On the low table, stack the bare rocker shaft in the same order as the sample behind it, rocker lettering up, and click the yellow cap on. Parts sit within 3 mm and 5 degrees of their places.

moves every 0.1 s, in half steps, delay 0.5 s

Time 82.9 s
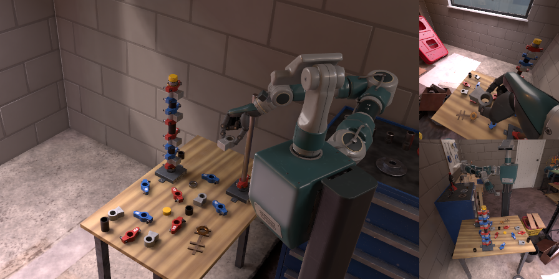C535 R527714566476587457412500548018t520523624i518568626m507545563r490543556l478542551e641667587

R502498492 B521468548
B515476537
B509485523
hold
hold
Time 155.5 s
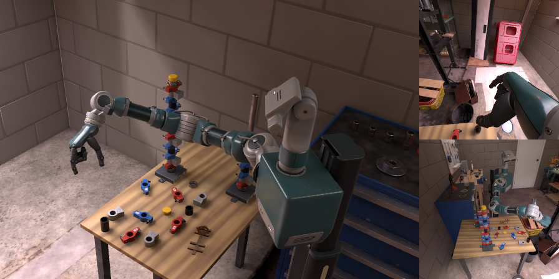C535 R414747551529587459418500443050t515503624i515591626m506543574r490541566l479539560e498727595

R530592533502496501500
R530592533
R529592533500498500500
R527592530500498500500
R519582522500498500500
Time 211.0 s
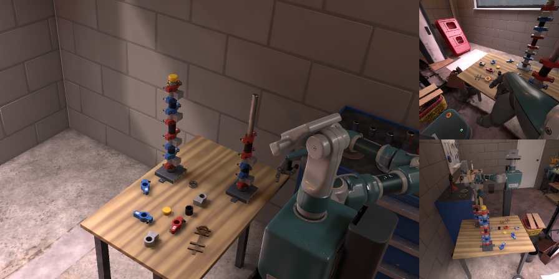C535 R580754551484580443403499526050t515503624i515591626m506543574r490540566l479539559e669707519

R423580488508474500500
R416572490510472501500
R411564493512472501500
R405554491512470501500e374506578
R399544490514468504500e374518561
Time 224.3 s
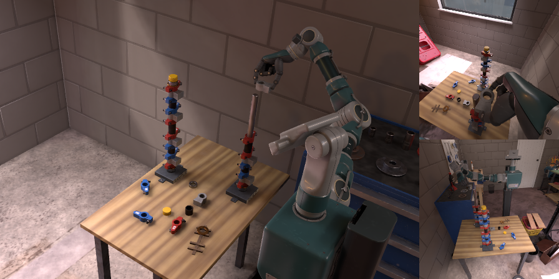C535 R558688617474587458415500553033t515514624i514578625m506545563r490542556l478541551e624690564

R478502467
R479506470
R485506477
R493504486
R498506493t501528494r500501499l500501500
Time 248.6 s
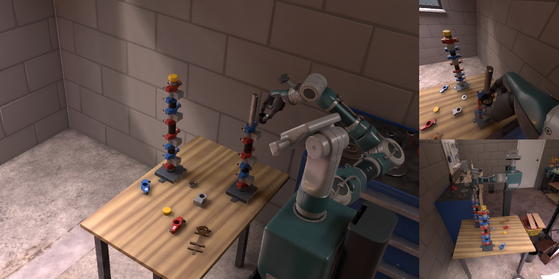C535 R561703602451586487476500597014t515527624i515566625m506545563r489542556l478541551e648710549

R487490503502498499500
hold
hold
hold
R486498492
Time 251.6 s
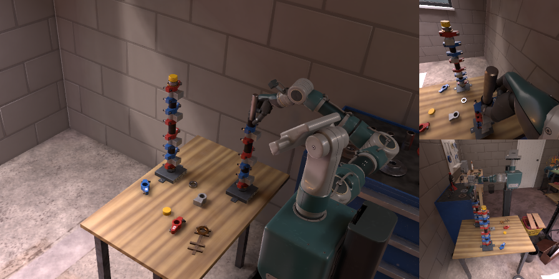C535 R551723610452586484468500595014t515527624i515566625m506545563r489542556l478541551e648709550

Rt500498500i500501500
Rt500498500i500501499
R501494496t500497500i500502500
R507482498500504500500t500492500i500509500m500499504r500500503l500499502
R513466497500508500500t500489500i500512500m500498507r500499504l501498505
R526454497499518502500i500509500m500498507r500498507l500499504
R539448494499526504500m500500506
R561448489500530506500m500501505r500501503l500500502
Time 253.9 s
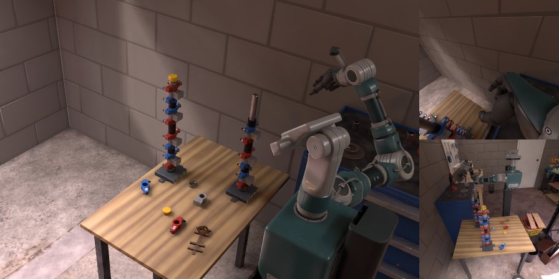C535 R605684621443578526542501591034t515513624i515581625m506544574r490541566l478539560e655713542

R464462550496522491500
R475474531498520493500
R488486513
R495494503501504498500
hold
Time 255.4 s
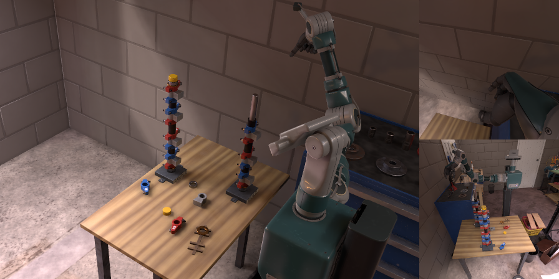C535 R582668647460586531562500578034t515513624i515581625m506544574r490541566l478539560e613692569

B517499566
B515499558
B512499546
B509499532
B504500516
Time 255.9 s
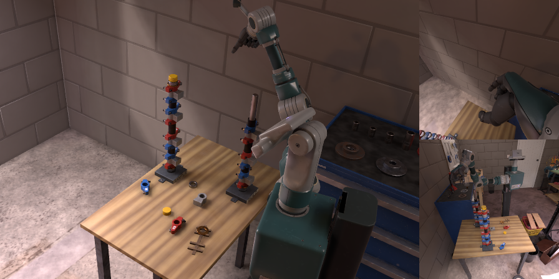C535 R522668647454587520541500591034t515513624i515581625m506544574r490541566l478539560e572692579

hold
hold
hold
hold
hold
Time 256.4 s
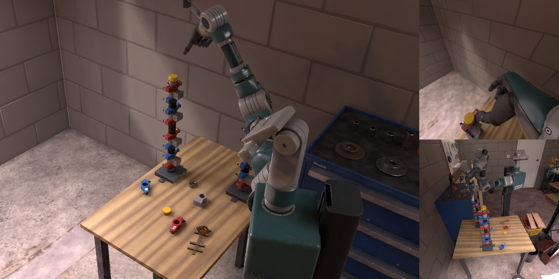C535 R487668640452587513526500597034t515513624i515581625m506544574r490541566l478539560e547692580

hold
hold
hold
R484506498501506498500
R461514498499512496500
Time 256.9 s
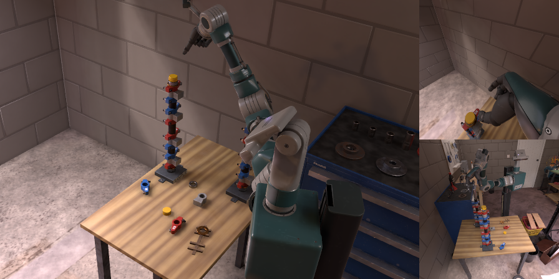C535 R488668640452586513526500596034t515513624i515581625m506544574r490541566l478539560e548692580

R431524496498518491500
R414534498496522491500
R406546495496524491500
R408554494496524491500
R413560491496524493500
R420566489497526495500
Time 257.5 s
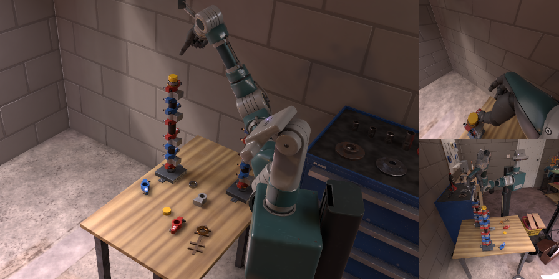C535 R483671640454588515532500595034t515513624i515581625m506544574r490541566l478539560e541691579

R427574485497526495500
R434582482499524496500e435510466
R444588479499524498500e442516468
R452590477498524499500
R460594473500522500500
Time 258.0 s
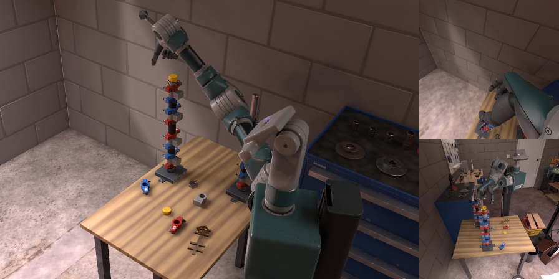C535 R458685639466592520552501585034t515513624i515581625m506544574r490541566l478539560e519689572

R467598470502520501500
R477600471501518502500
R485600469501516502500
R497600466501514502500
R503600466501510502500e516556510
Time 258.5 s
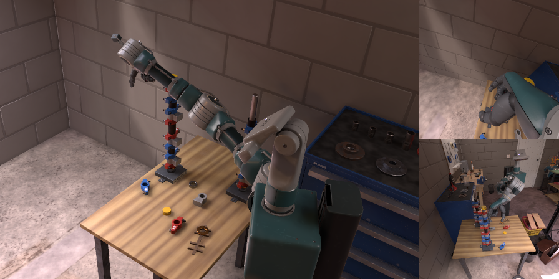C535 R441711635474593527572500570034t515513624i515581625m506544574r490541566l478539560e504694564

R511600466503508503500
R518600463503506503500
R522600463503506503500
R526598464503504503500
R528596464503502503500
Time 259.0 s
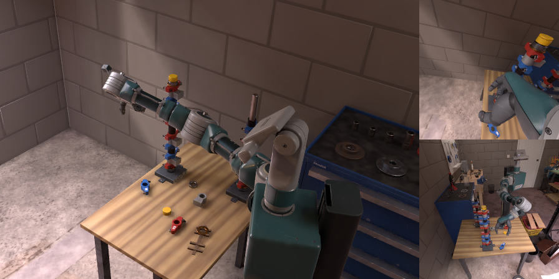C535 R437739627477592532581500559034t515513624i515581625m506544574r490541566l478539560e504710565

R532596465503502503500e537538510
R534598466505502503500
R534596468505504503500
R531598469503504503500
R526598472503504503500
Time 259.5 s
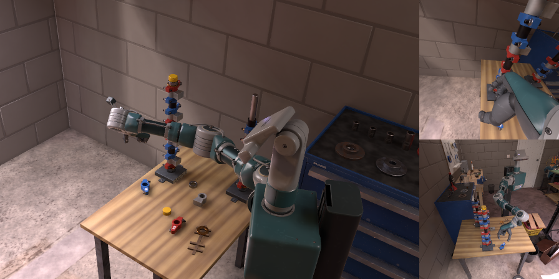C535 R442763619476590537583500555034t515513624i515581625m506544574r490541566l478539560e514725569

R520590479501506502500
R514578485502508501500
R508556492
R503538495500502500500
R501518498
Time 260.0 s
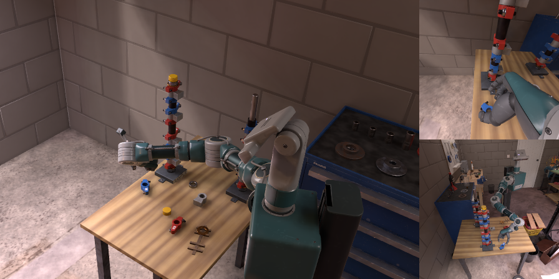C535 R450790611474587542585500553034t515513624i515581625m506544574r490541566l478539560e522736569

hold
hold
R502496499
hold
hold
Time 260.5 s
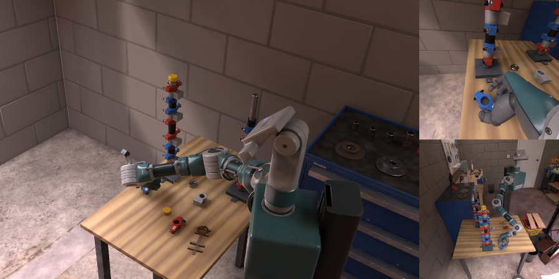C535 R452807609475586544587500549034t515513624i515581625m506544574r490541566l478539560e520742565

hold
R502496499
hold
R502498499
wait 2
R500500500t500506500i500494500
R497502503t500511500i500489500
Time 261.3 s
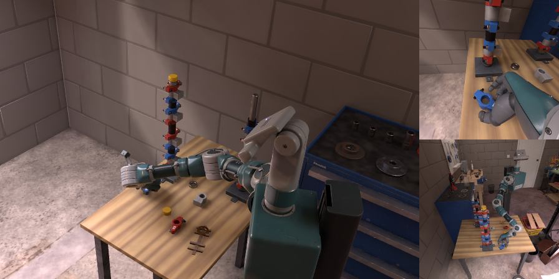C535 R452807609475586544587500549034t515513624i515581625m506544574r490541566l478539560e520742565

R498502501t500512500i500488500
Rt500511500i501488500
Rt500502500i500495500
R502498499498500499500t500505498i501492498m500500499r500500499l501500499
Rt501514496i502484495m500500497r500500497l501500497
Rt502523494i504478493
Rt502522494i503480494m500500497r500500497l501500497
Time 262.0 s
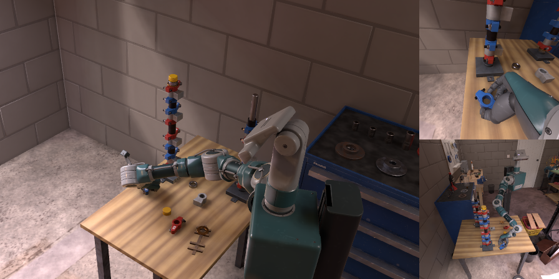C535 R452808610475586544587500549019t515523624i515570626m507544574r490541566l478539560e519742564

Rt502524493i503478493m500500497r500500497l501501497
Rm500500497
R501494498m500500497r500500497l500500498
R501480496502496501500m500500497l500500498e506486510
R501460496502490501500m500500497r500501497l500500498
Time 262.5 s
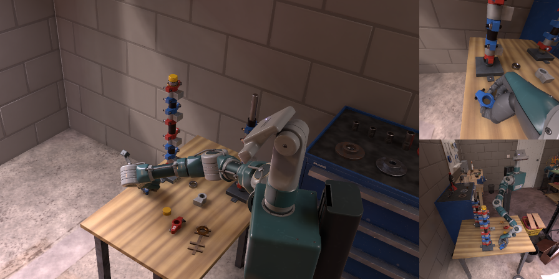C535 R452808610476587543587500549017t515524624i516568625m507544571r490541564l479539557e519742564

R499446498502480501500
R493438496500472500500m500500497r500501497l500501498
R483432493500468500500
R472426488500464500500
R461420483499462502500m500501499r500501499l500501499
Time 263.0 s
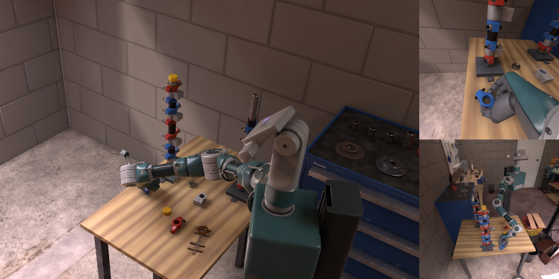C535 R452805609475587543586500551017t515524624i515568625m507544567r490540560l479540553e521740567

R453414481499462502500
R449412480500464500500e495464509
R449414480500464500500
R453418481502464501500
R461424483502462501500
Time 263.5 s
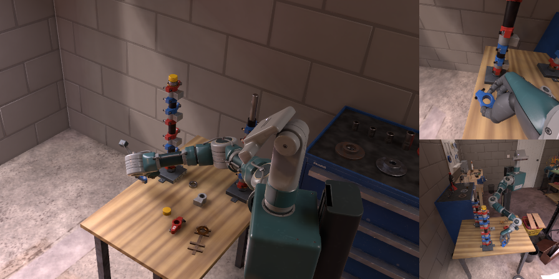C535 R446788608464587534568500573017t515524624i515568625m507544563r490541557l478541551e528732573

R468430487500462500500
R476436489500464500500
R480440489499464502500
R485440488499462502500
R491436487502462501500
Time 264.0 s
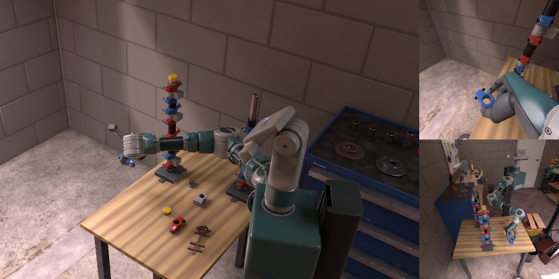C535 R432766602455587520540500592017t515524624i515568625m507545563r490542556l478541550e528724575

R492432483502464501500
R495424480499464502500
R496420476500462500500e512470507
R498412475500462500500
R500408471500464500500
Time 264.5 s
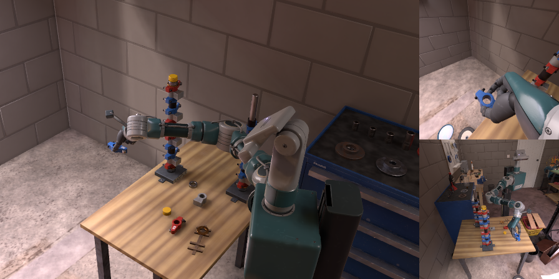C535 R426750599450587503506500600017t515524624i515568625m507545563r490542556l478541550e532718577

R500404469499464502500
R501402467499462502500
R501402467500462500500
R501404467500464500500
R501410467500464500500
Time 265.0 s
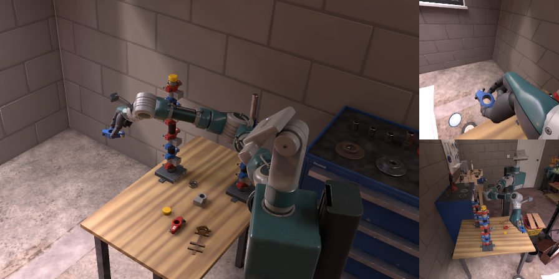C535 R424729593452587486472500596017t515524624i515568625m507545563r490542556l478541550e535712579

R501420471502464501500
R501442480502470501500
R502464486500478500500
R502482492500488500500
hold
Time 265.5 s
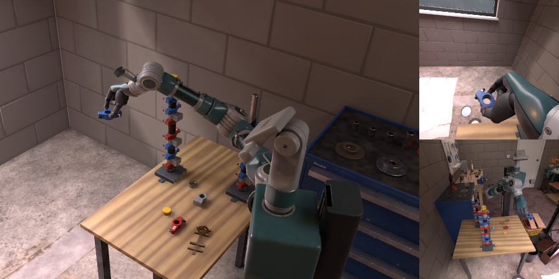C535 R424704585460587470442500581017t515524624i515568625m507545563r490542556l478541550e529706577

hold
R502498499499500502500
hold
R503498497500500500500
R503498497 B499500499
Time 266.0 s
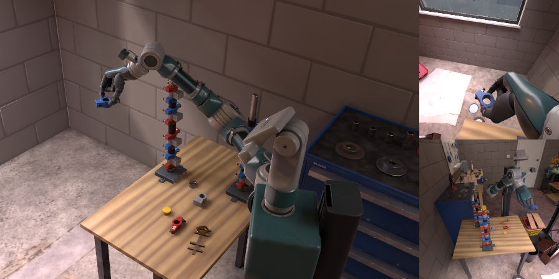C535 R424693581467587463426500567017t515524624i515568625m507545563r490542556l478541550e524702576

B494499491
B484498477
B473496461
B463496447
B456495436
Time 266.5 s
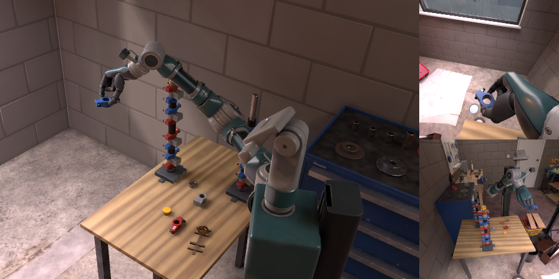C535 R424693581467587463426500567017t515524624i515568625m507545563r490542556l478541550e525703576

B452495430
B452495429
B454496433
B458496439
B465496450
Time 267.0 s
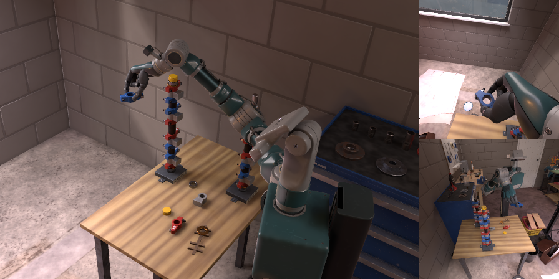C535 R461693600461587469437500578017t515524624i515568625m507545563r490542556l478541550e560703579

B475497463
B487498480
hold
hold
hold
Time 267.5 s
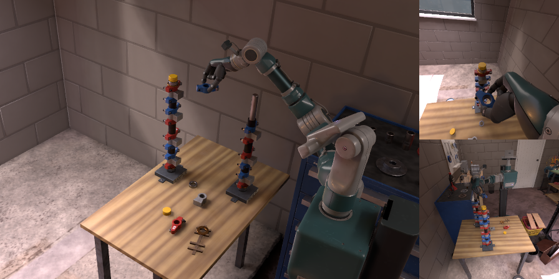C535 R518693616455587478456500590017t515524624i515568625m507545563r490542556l478541550e612703574

hold
hold
hold
hold
hold
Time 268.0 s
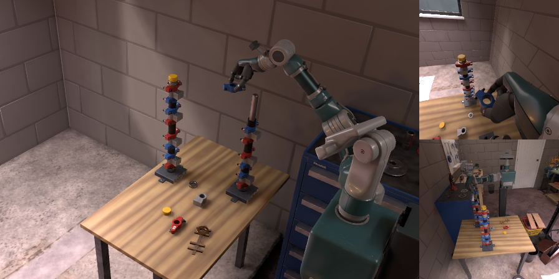C535 R530693618454587480460500592017t515524624i515568625m507545563r490542556l478541550e619703572

R512496501500492500500
R529494508500482500500
R556490517500474500500
R575486522500468500500
R589482524502466501500
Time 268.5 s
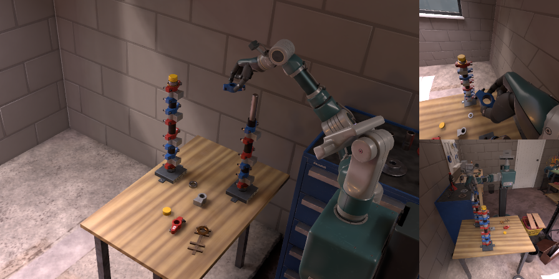C535 R531693618454587480460500592017t515524624i515568625m507545563r490542556l478541550e620703572

R592482519502466501500t503522494r499501500
R582482503500466500500
R563486488500470500500
R531494477500478500500
R507502475501486498500
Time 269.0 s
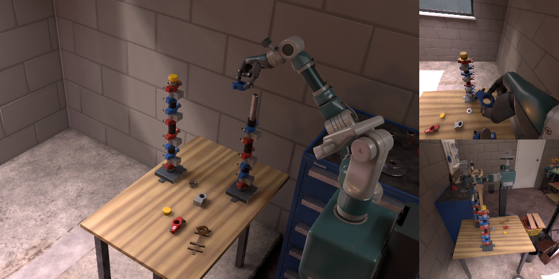C535 R544691622459587471442500582017t515524624i515568625m507545563r490542556l478541550e625701572

R494502482501492498500
hold
R501498496
hold
hold
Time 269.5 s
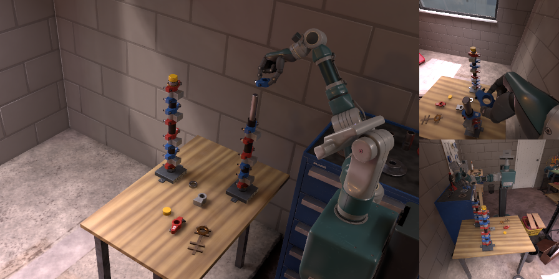C535 R560688622468586461423500564017t515524624i515568625m507545563r489543556l478541550e627700571

hold
R500498494
R498498493
hold
hold
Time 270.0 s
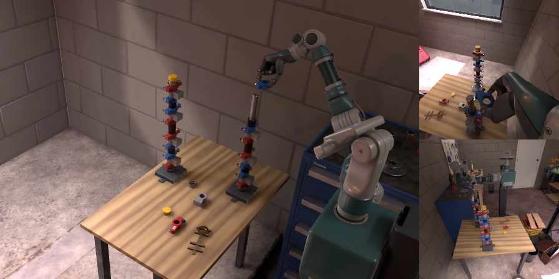C535 R560689621469587461422500562017t515524624i515568625m507545563r489543556l478541550e627700571

hold
R487498480
R471500463
R464504455
R468508458
R479508470502500501500
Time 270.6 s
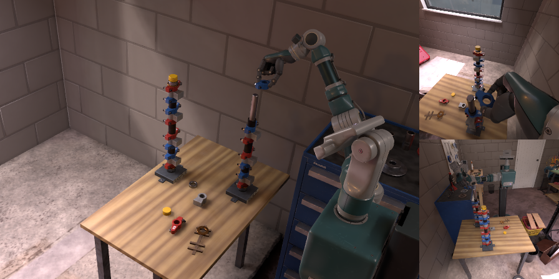C535 R559689620469587461422500562017t515524624i515568625m507545563r489543556l478541550e627700571

R490506483
R496506493500500500500
R499508496e509502496
R501512496
R501516496500498500500
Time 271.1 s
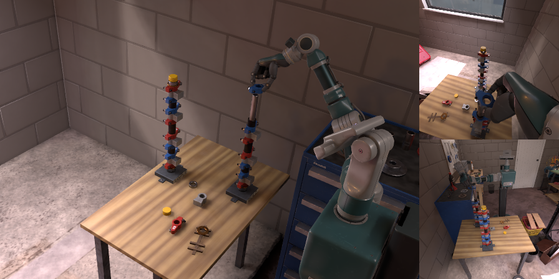C535 R552691612469587461422500562017t515524624i515568625m507545563r489543556l478541550e629704571

R499532496500492500500
R499546498500484500500
R499554498500476500500
R497554497502468501500
R497552497502464501500
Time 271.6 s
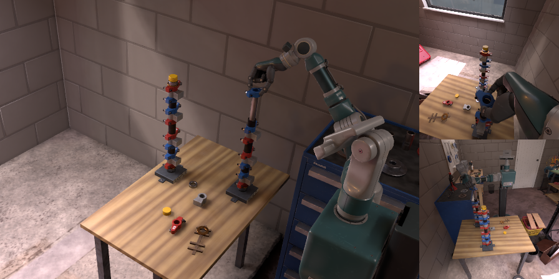C535 R551694611469587461422500562017t515524624i515568625m507545563r489543556l478541550e631704571

R497550495500466500500
R497546495500472500500
R499540496500478500500
R499528496500486500500t501523494
R499516496
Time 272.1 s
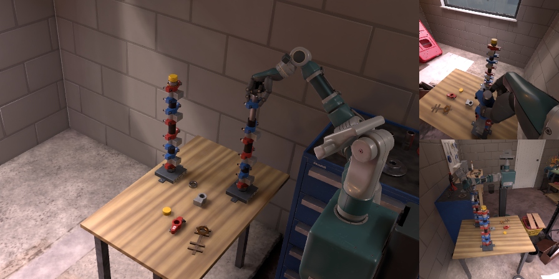C535 R551708611479587455409500542018t515524624i515568625m507545563r489543556l478541550e630709571

hold
hold
hold
R501502496t501512497i502488497
Rt500501500i500500501
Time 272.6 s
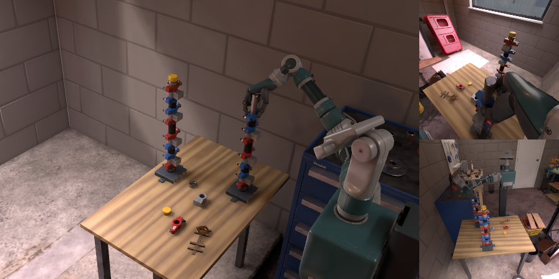C535 R551717611487587452403500525018t515524624i515568625m507545563r489543556l478541550e626712571

R501500498t500499500i500501500
Rt500499500i500501500
Rt500498500i500502499
R502498499t500498500i500503500
R507492512500504500500t500492500i500509500m500499504r500498503l501498502
R511484530500508500500t500488500i500513500m500499506r501497504l501498505
R509474542502518501500t500485500i500516500m500500506r500498507l500499504
